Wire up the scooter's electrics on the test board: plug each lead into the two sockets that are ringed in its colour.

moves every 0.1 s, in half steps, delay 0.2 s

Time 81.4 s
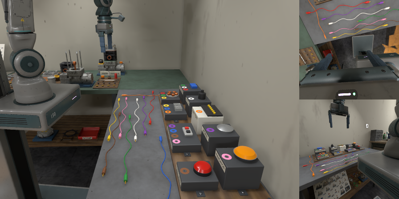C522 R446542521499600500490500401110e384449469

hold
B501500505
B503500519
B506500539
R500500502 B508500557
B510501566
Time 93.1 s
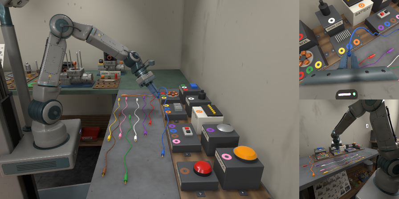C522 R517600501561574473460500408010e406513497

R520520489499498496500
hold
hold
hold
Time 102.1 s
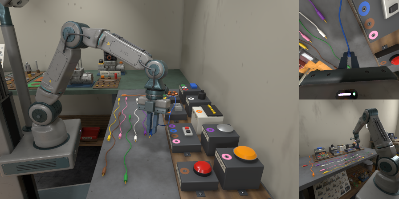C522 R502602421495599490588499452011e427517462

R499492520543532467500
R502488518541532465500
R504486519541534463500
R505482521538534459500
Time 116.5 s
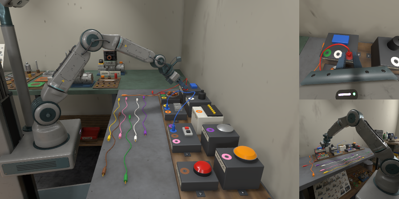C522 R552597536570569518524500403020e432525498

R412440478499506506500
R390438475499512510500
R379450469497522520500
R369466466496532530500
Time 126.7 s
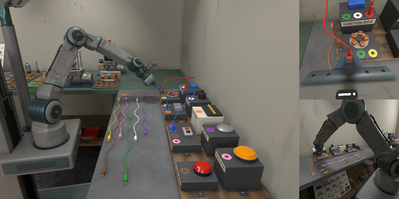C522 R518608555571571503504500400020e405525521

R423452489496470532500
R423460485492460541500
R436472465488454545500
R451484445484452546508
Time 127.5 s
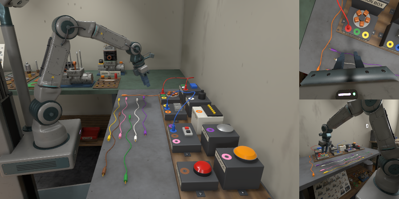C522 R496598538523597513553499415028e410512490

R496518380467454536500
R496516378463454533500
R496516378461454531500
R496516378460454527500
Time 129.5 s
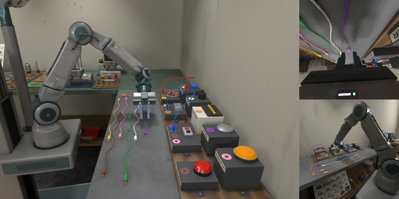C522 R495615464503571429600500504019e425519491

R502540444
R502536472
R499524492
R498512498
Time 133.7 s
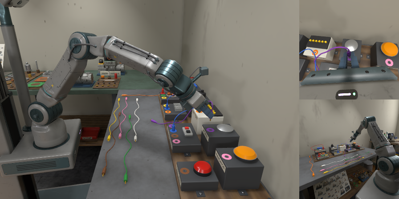C522 R557589420568571517524500403010e441527450

hold
hold
R502508500500500498500
R504516501
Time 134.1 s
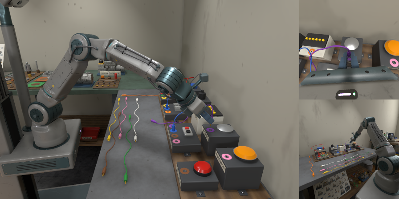C522 R557591420568571517524500403010e441528450

R502520500500500498500
R502516500
R500514500
R500516502
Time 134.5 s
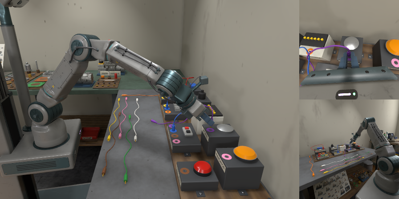C522 R557594420569570517524500403010e442528449

R500518502
R500518500
R500522500
R500524500
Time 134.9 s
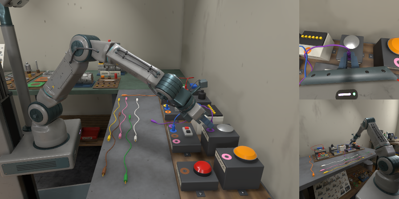C522 R557597420569570517524500403010e442529449

R500530500
R500534500
hold
R500524500
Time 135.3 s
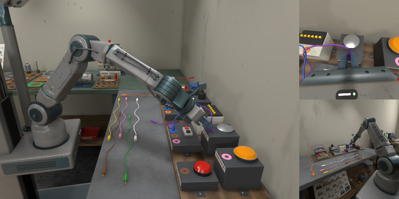C522 R557598420570569517524500403010e442529448

R500512500
R500498500
R500496500
hold
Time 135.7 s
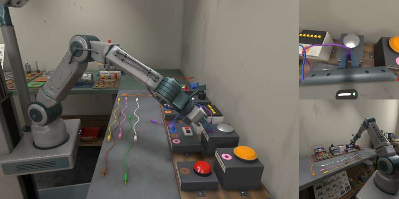C522 R557598420570569517524500403010e442529448

hold
R500496500500500500510
hold
hold
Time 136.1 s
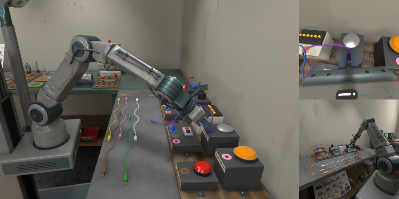C522 R557598420569571517524500403010e442529449

hold
R494494499
R482482498
R463466491
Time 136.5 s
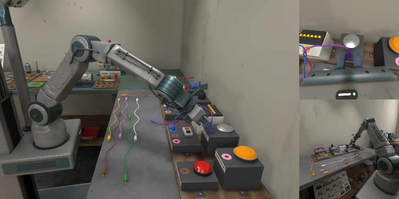C522 R557598420569570517524500403020e442529449

R441452486
R418444479499504504500
R397442474499506508500
R383450472496510514500
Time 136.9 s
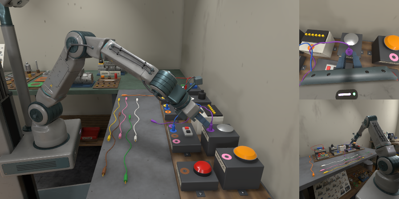C522 R549590418569570517524500403020e432521450

R375464469497514522500
R371480472496522532508
R366496474497528540500
R381508498498532546500
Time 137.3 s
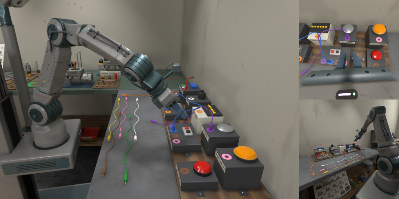C522 R525581412562578510516500401021e416512455

R409520528501536551500
R445532565503538555500e513502538
R473540593505538555500
R491544614509538554500
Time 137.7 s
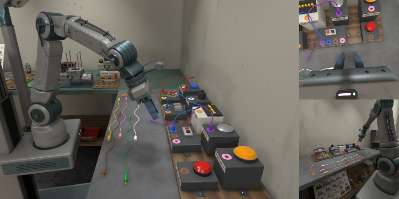C522 R503583414536593498493501400028e410509462

R496544619513538550500
R498542619516538549500
R504542620520536549500
R516544619524536548500
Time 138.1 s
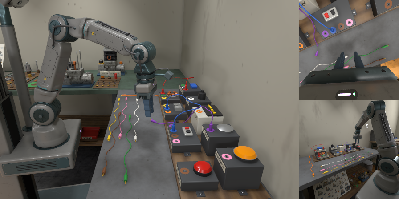C522 R501591436500600500467500406028e422514469

R528544617526536544500
R540546608527534540500
R544552593527532536500
R540554564524526528500
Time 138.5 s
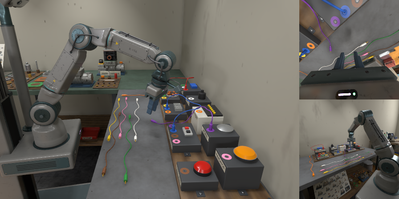C522 R504600460470594520444500417028e441526473

R530546532520518519500
R518530513511510510500
R508514501506506503500
hold
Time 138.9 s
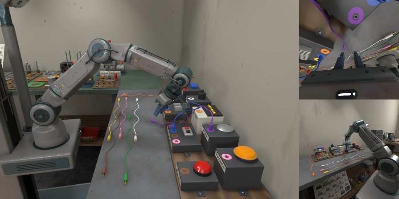C522 R511609471459583538432499427028e454538471

hold
hold
R492508511500500500491
R483518522
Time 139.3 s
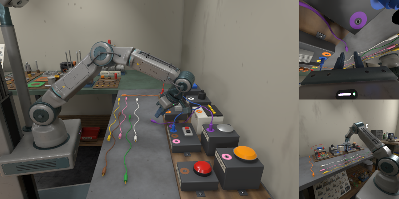C522 R512610472459582540430500428028e454538471

R473534537
R468544544
R475544539
R486534526e497500522
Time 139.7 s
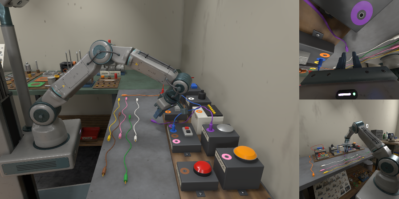C522 R508615477459582540430500428019e451536475

R496522512
R497516504
R498514498
R500514498
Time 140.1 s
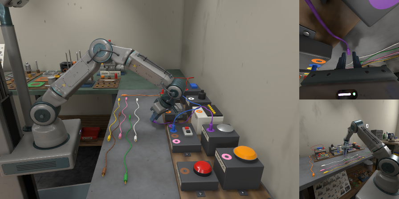C522 R505621482459582540430500428019e451536477

hold
hold
hold
R500500498500500500481
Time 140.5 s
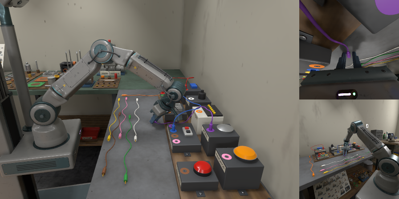C522 R505624481459582540430500428019e452537477

hold
hold
hold
hold
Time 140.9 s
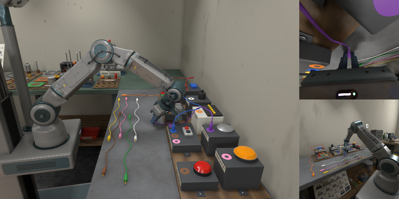C522 R505624481459582540430500428011e452537477

hold
R500486500496498497500
R498468498495494493500
R493440491491484489500
R489422480488472486500
R483424465486458484500
R478440453488448482500
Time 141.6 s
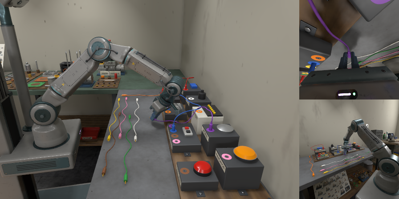C522 R504615480461586533436500423011e446531478

R477456444489446476500
R483466445488450470500
R489476446487456462500
R497486447488460456500
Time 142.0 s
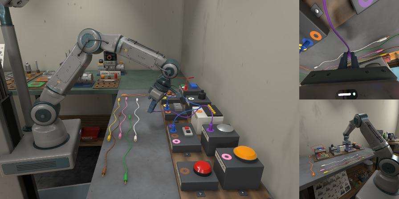C522 R500604470467593513466501406011e435522477

R501490450491466450500
R503492452493470447500
R504492454498474443500
R504488456500478441500
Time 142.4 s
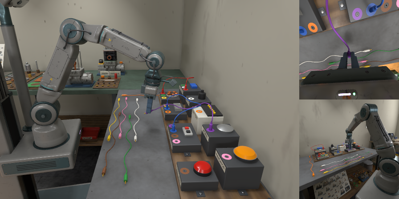C522 R500601460496600501492500400011e417512473

R505486460502484442500
R507484465502488442500
R510486471503492448500
R511488477504492454500
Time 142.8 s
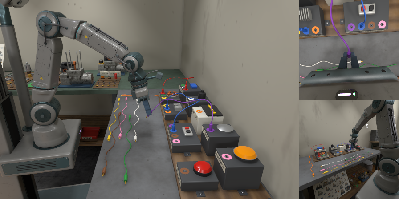C522 R501599451536593503507500400011e399507467

R518490484504492458500
R531494492505492464500
R545498498504490468500
R554502503504488470500
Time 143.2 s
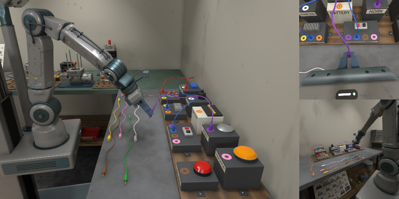C522 R504597447563577508512500401010e394506465

R565506509504488470500
R581516515504488472500
R580528517503490478500
R555530514502492488500
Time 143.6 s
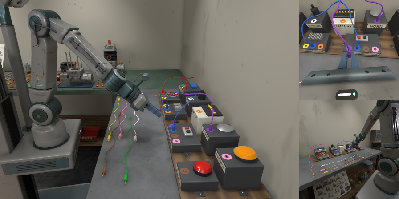C522 R515598448576563516520500402010e407508464

R525520507501496494500
R508510503
hold
hold
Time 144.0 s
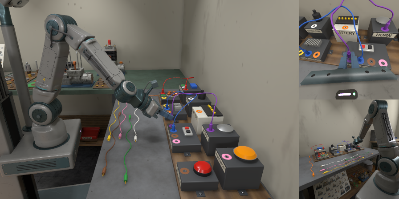C522 R525603450580557520524500403011e416512464

hold
R502500500
R502506498500500498500
R502514498
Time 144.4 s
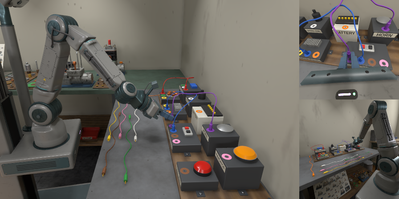C522 R525603450580557520524500403011e416512464

R502516498500500498500
R502516500
R500516502
R500518502
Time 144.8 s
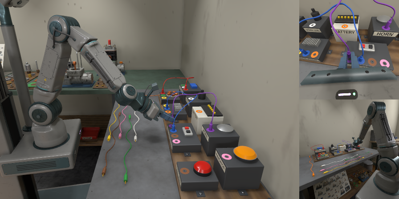C522 R525606450581556520524499403011e419513464

R500516500
R500518500
R502522500
R502524500
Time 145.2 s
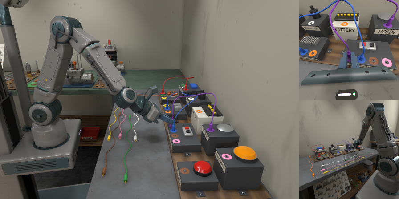C522 R525609450581555520524499403010e421513464

R502528500
R502526500
hold
hold
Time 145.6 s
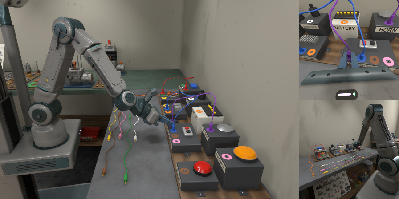C522 R525610450582554520525499403011e423514464

R500512500
R500500500
R500496500
hold
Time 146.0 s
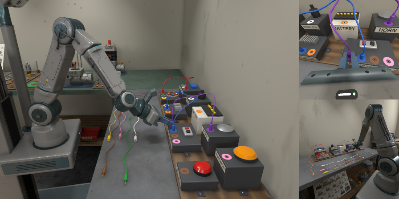C522 R525610450582554520525499403010e422514464

hold
hold
hold
R500496500500500500510
hold
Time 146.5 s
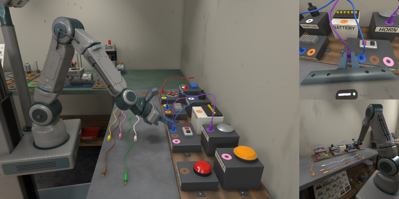C522 R525610450580556520524500403010e422514464

hold
hold
R492496499
R478488495
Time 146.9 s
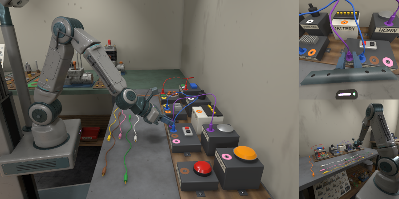C522 R525609450580556520524500403020e421514464

R457472490499496504500
R435458485496488514500
R426454482493480523500
R434462483490476531500
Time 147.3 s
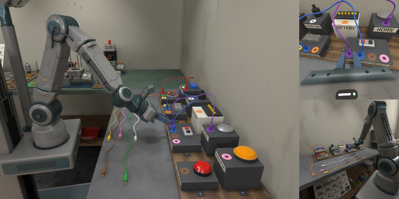C522 R518604449578559522528500404020e412510463

R443472486487474535500
R447480491483470538500
R446486497476464543508
R453496504471462547500
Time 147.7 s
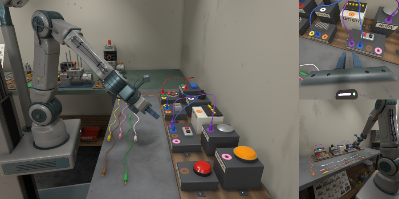C522 R505598446558576529545500411020e403508463

R462506511468460544500e530508520
R472514516466460542500e539510524
R477516521464460540500
R477516519461460537500
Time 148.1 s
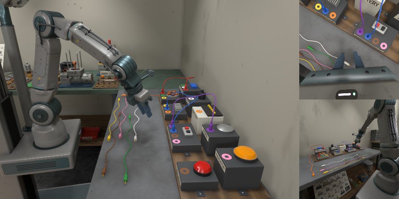C522 R497598448525594522568499427028e407509466

R477516519457460534500
R477516521456460530500
R477516521454460526500
R477516519452460524500
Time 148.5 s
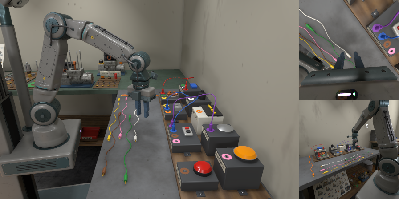C522 R492601452498600496586499449028e413510471

R479516519451460520500
R479516517451462516500
R479516517452462512500
R484522514452464510500
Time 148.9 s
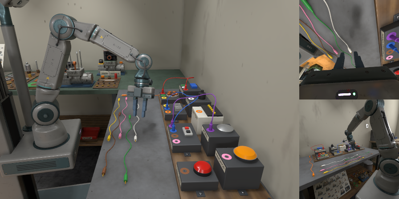C522 R488604456491592462597499475028e414511479

R489532507455466506500
R494538499463472503500
R497536494474480500500
R499526494486488500500
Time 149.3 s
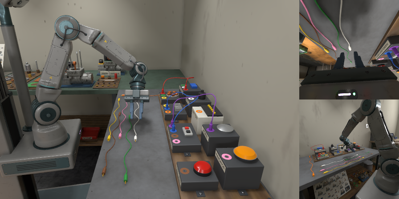C522 R485610457499575434600500499028e415513486

hold
hold
R500500500500500500500
R500500500500500500491
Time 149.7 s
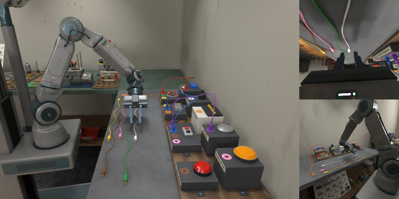C522 R485614456503571430600500504028e417514489

R500504488
R500508468
R500518443498502500500
R500530427e521508497
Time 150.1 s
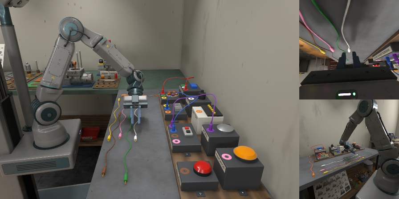C522 R485614454503571430600500504019e417514488

R501538436e526512502
R501538460e525514505
R500530486e519512507
R500516498e509506505
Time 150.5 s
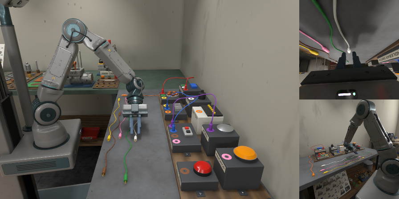C522 R485621442502570429600500503019e422517488

R500506500e504502503
Re502500502
R500502500500500500481
hold
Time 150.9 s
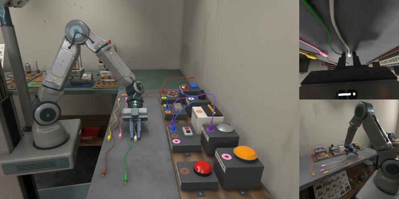C522 R485623441502570429600500503019e423518489

hold
hold
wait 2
R502486498504502499500
R502466500510508499500
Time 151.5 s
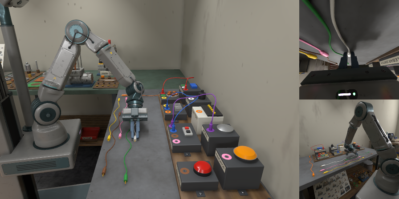C522 R485623441502570429600500503010e423518489

R503438510522518499500
R507424525533528498500
R510426542541536495500
R515442554547540492500
